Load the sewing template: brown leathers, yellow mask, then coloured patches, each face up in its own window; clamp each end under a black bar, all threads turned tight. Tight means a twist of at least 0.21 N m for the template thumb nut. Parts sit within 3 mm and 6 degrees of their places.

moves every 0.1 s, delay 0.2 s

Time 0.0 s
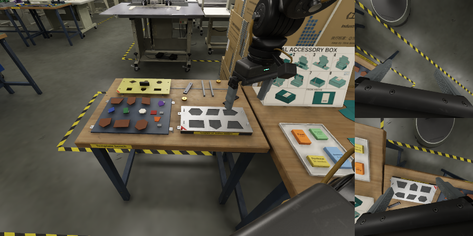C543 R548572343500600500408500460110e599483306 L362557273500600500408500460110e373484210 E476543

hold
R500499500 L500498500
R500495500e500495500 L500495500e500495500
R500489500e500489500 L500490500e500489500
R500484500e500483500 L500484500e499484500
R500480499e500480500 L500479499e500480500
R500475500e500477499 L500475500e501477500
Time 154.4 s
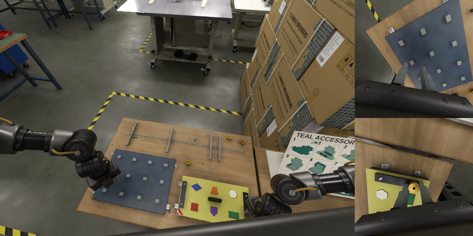C551 R574696271500600500515500401027e634600283 L428680301500600500576500565031e375579299 E494552

R498501500500562501500
R498501500500562501500
R498501500500562501500e501501496
R498501500500561500500
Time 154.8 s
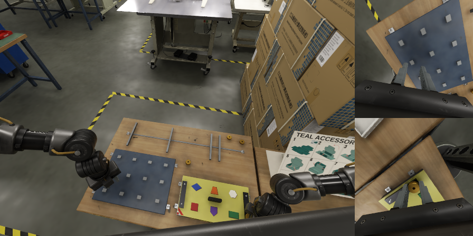C551 R574696271501600500436500423027e634601281 L428680301500600500576500565031e375579299 E494552

R499501501500562500500
R499501501500558500513
R499501501500538500500
R499501500500515500500
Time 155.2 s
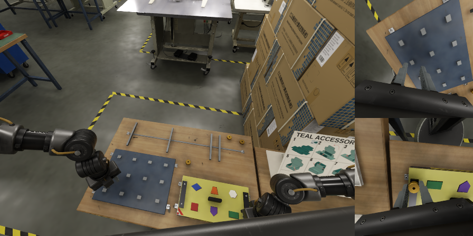C551 R574696271500600500400500497027e635602280 L428680301500600500576500565031e375579299 E494552

R499500500
hold
hold
hold
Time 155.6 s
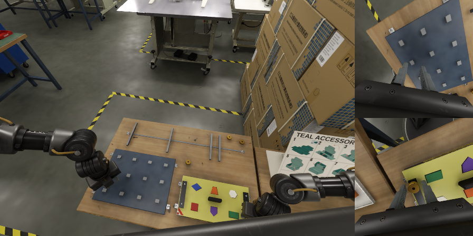C551 R574696271500600499405501531040e635603279 L428680301500600500576500565031e375579299 E494552

R500491500500499500500
R501483503500495500500
R504480519500480500500
R508484537500464500500e502481520
R512491553500453500500e502478521
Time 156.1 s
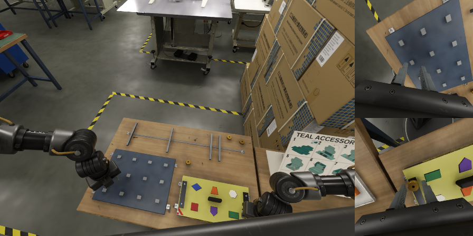C551 R574693271500600500404500528040e635601280 L428680301500600500576500565031e375579299 E494552

R513499560500449500500e501480519
R514503563500447500500e498483519
R514503565500445500500
R514503564500446500500
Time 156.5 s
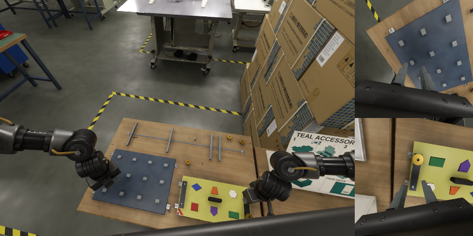C551 R578689289500600500404500471040e636594287 L428680301500600500576500565031e375579299 E494552

R514503563500446500500
R513504564500445500500
R514503564501445500500
R513503563501446500500e480491529
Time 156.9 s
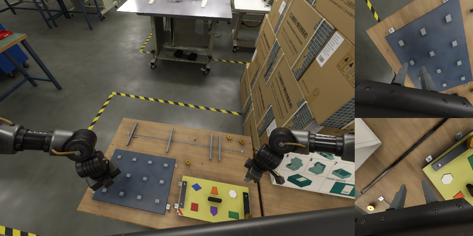C551 R584690316500600499450499413040e633589296 L428680301500600500576500565031e375579299 E494552

R514503563501446500500e475490532
R514503565501445500500
R514504562500447500500
R513506556500450500500
